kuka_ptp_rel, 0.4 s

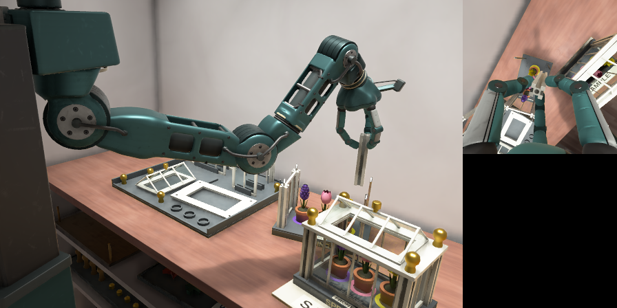R joints 46 69 76 20 -94 152, 538 -435 298, 16 -23 -96, -96 17 -20, 24, tips 0 -21 152, 17 10 152, -18 10 152. Torso joints 588. Base. Camera -392 -540 573, 84 42 -34, 45 -89 2

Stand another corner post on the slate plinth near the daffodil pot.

PTP_REL {A1 2.60, A2 -0.13, A3 -1.93, A4 1.26, A5 1.36, A6 -1.43}
GRIP(8.7)
